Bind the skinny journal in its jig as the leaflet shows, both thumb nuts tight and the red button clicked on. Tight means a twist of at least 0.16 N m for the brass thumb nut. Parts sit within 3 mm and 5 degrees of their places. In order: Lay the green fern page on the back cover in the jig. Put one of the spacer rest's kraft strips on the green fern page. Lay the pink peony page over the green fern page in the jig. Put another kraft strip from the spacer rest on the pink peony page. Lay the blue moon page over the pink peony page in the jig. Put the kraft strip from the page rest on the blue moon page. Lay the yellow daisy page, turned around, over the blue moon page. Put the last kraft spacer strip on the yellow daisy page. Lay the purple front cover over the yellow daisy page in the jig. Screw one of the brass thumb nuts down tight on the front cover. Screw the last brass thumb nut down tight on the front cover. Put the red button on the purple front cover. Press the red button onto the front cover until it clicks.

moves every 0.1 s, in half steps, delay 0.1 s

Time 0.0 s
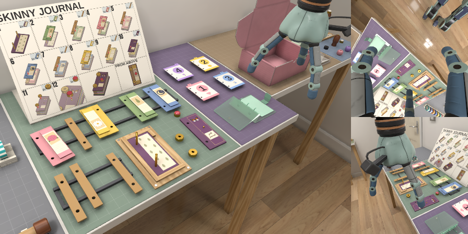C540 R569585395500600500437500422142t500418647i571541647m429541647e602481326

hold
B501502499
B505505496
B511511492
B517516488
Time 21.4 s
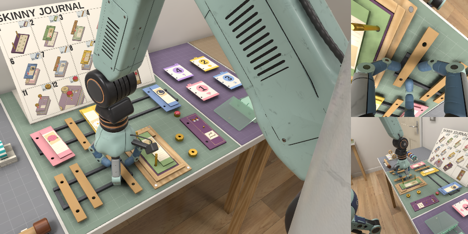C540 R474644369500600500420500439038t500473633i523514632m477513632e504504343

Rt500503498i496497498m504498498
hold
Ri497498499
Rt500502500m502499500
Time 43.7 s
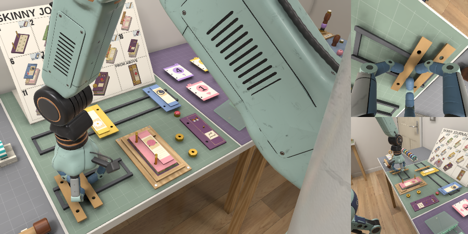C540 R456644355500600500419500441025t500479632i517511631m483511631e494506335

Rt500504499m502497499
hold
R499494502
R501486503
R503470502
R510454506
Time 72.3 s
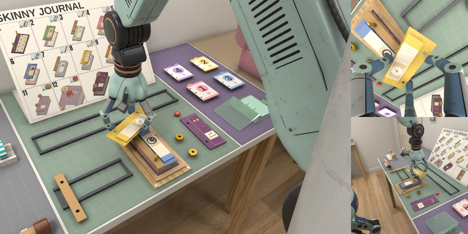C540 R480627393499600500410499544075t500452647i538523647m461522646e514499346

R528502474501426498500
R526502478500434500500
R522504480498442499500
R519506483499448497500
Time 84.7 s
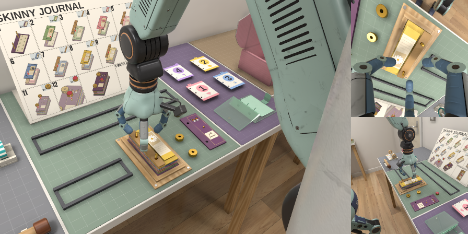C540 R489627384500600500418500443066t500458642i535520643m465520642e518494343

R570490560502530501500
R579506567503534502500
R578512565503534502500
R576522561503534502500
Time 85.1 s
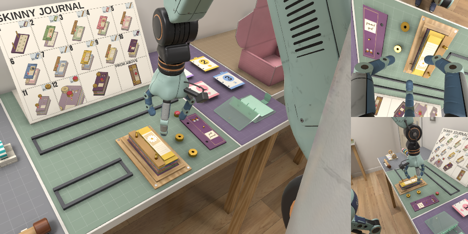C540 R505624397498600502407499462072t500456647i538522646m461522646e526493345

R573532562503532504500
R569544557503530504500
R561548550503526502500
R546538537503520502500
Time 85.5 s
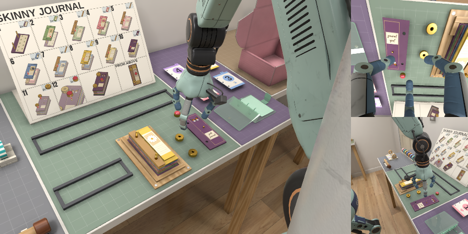C540 R520632409496600504401497485072t500456646i538522646m461522646e532498355

R529526526502512501500
R515512511501506498500
R505504503
hold
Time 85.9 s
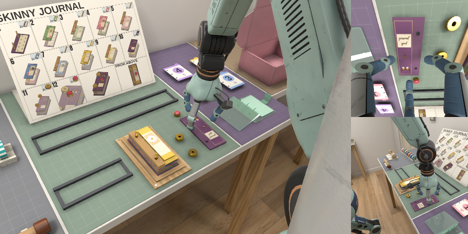C540 R526637414496600505400497493072t500456646i538522646m461522646e535503361

hold
R499518502502500501500
R499534506
R500536504500502500500
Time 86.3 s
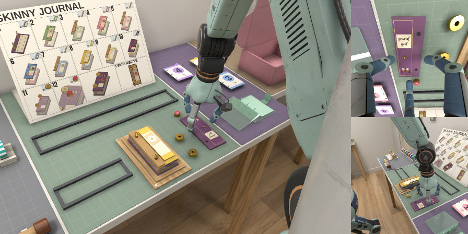C540 R526640414496600506400497494072t500456646i538522646m461522646e534504361

R499528502
R500518500m500500501
R500518500t500507494i490495488m510494488
Rt500510489i494497494
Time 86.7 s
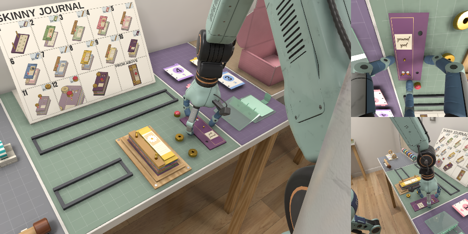C540 R525642415496600506400496494072t500456646i539522645m462522646e534507364

Rt500511489i495497494m505497494
Rt500506498i499499500m499500500
Rt500503503i496497500m501499502
Rt500504504i493495499m505497500
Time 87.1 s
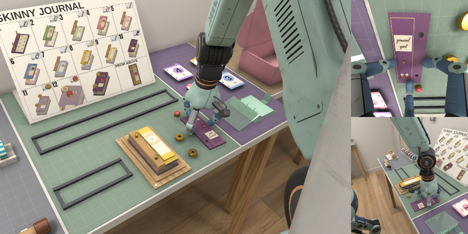C540 R526644415497600506400497494059t500462638i533520638m469518638e534508365

Rt500504502
Rt500505499i493495497m504498498
hold
hold
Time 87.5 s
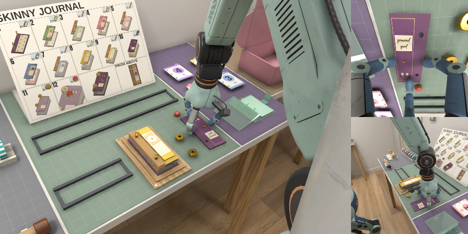C540 R526644415498600506400498494055t500462640i532520639m474515637e534508364

R497502498
R498496499
R498490499
R500482500t500506499i495493498
R500474500
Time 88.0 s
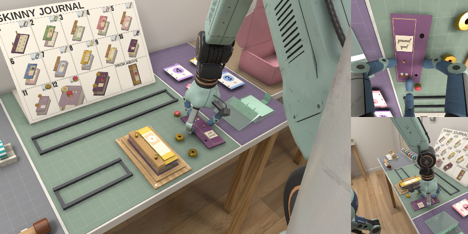C540 R525643415497600506400497494054t500462640i531521638m475514636e534507364

R500472500
R500480500
Ri497492498
hold
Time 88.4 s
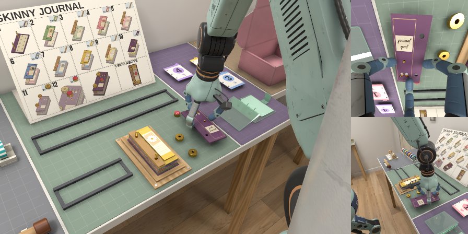C540 R525638415496600506400497494054t500461641i531521638m475514636e535504361

hold
R489482491500498500500
R476462482
R460448469501496498500
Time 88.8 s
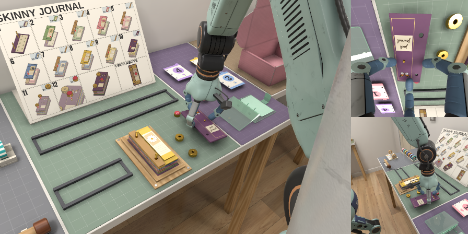C540 R525636414496600506400497494054t500461641i532520638m475514636e534503360

R449448460501496498500
R439464454501494498500
R430484449501494498500
R427494446501494498500
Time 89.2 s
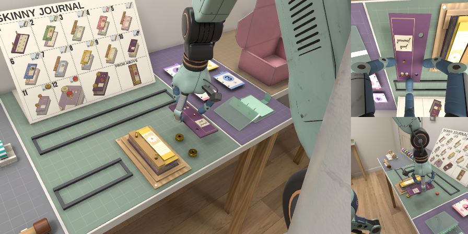C540 R514626406497600507400498491054t500461641i532520638m475514636e530495350

R427500446501494498500
R431504447501494498500
R437506453502494501500
R449508460500494500500
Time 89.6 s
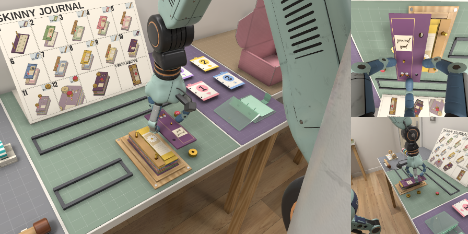C540 R499626395499600508401500486054t500461641i532520638m475514636e523493344

R462508470500496500500
R478504486500498500500
hold
R500500500
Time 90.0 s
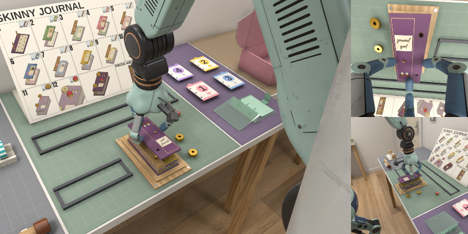C540 R490627388499600509401500483054t500461641i532520638m475514636e519493341

hold
hold
R500502500500502500500
R499504502499502502500
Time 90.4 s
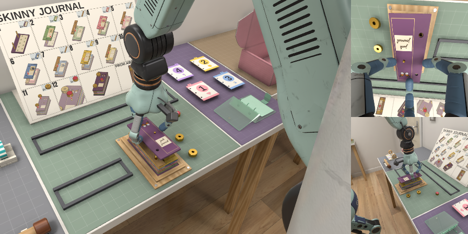C540 R490627388499600509401500483054t500461641i532520638m475514636e519493342

R499504502499504502500
R502504501
R502506501i495494498
R500508500
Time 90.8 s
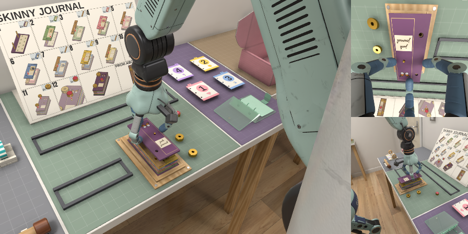C540 R490628388498600509401499486054t500461641i532520638m475514636e519494342

R500510500
R500510500
R500510500
R500508500
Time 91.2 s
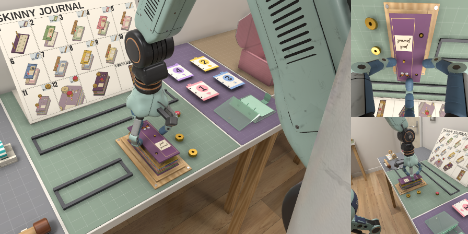C540 R490630388498600508401499486054t500461641i532520638m475514636e518495343

R500504500
R500502500
hold
hold
R500506500
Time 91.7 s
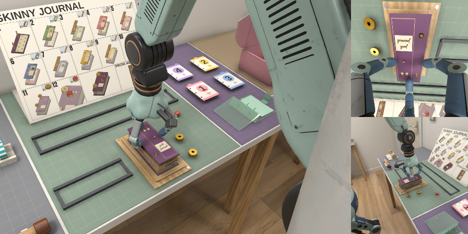C540 R490631388498600509401499485054t500461641i532520638m475514636e518495344

R500510500t500505498i497495499
R500508500498502499500t500502500i499498500
Rt500499501i501501501m499501501
R500498500t500497503i503502504m497502504
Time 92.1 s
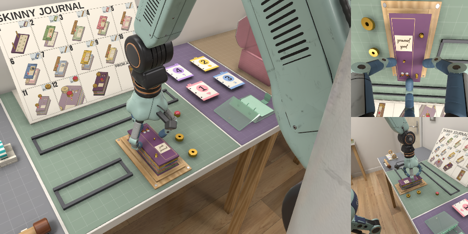C540 R490633388499600508401500486054t500461641i532520639m475514636e517496345

R500494500t500494506i505503507m495503508
R500492500i504502506m492505509
R500492500i502500503m492504506
Rt500501500m494503503
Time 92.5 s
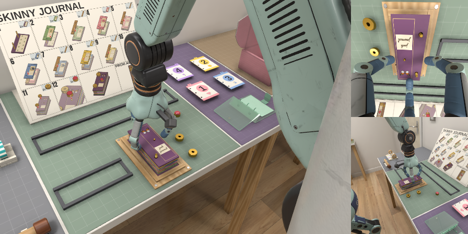C540 R490632388499600508401500486068t500456647i537523645m468519644e517496344

R500498500m496502501
Rt500501499i500499500
hold
R500496500
R500482500
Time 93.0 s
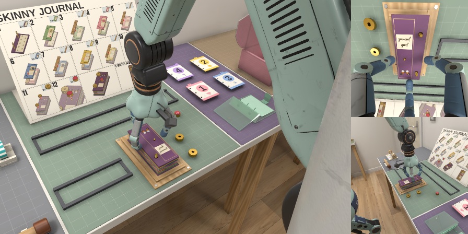C540 R490631388499600508401500486070t500457646i537522645m463521646e518495344

R502466501500496500500t500504495i495497493m504498493
R515464506498486499500t500509492i489494487m510495487
R530472512497478498500t500512488i490494488m510495488
R538486519497472498500t500511491i491494493m509495493
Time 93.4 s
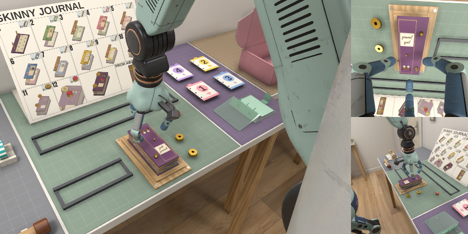C540 R491625389499600507402500482059t500461642i532519640m468519640e520492341

R539498520497468498500i497498498m503498498
R539508520497466496500t500504498i496498499m504497499
R540514518497466496500t500503499
R542526519495466497500t500497502i494497497m506496497
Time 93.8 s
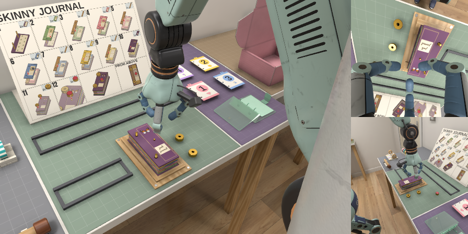C540 R500624393499600505409501460040t500472633i524514633m475514633e524492343

R541538521495466497500t500507498i483490490m517490490
R539552520497466498500t500502499i500500501m500500501
R534556517498470499500t500502499i504502503m496502503
R527546513498478499500m491505505
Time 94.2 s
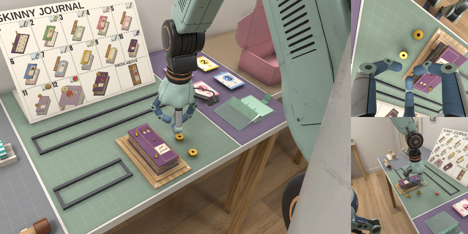C540 R509632397499600501422500437021t500476632i513508627m487508628e526497351

R518532508498484499500
R509516505
hold
hold
